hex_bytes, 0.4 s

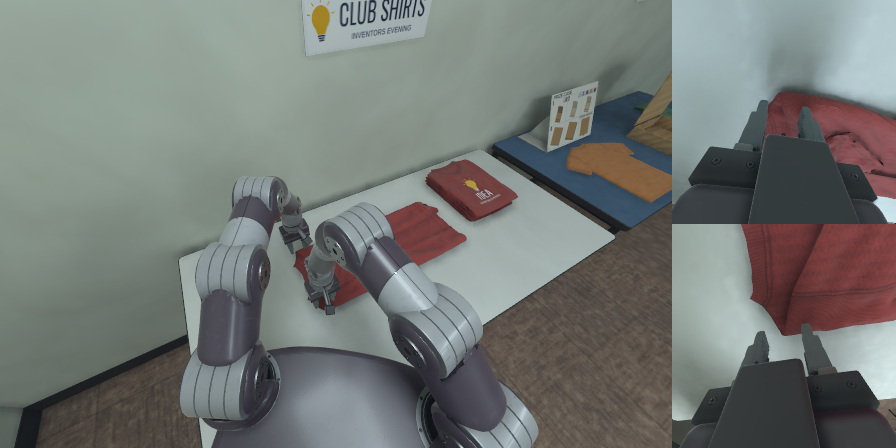R -40 780 333, 0 100 0, 89 0 46, 46. L -144 782 540, 0 100 -1, 89 0 46, 42. Base. Camera 839, 0 77 64, 100 0 0

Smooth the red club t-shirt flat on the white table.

7FA8039A380A8167E382B80180699C8008008008CF800800800
